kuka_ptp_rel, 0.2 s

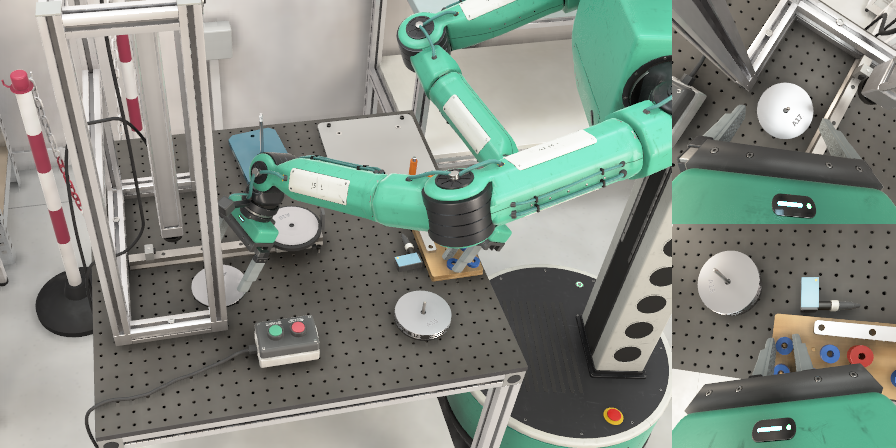R joints 70 -9 -107 103 -143 83 94, 380 217 31, 44 23 -87, 47 -88 0, 25. L joints 84 27 -106 65 61 -64 -95, 810 270 58, 41 28 -87, 56 -83 0, 110. Torso joints 641. Base. Camera 651 1314 1231, -2 -70 -71, -100 -1 4

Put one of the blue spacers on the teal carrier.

R: PTP_REL {A1 1.01, A2 0.67, A3 1.49, A4 1.51, A5 1.06, A6 0.73, A7 -0.27}
R: GRIP(17.9)
L: PTP_REL {A1 -0.49, A2 -0.64, A3 0.20, A4 -2.02, A5 0.30, A6 0.72, A7 -1.18}
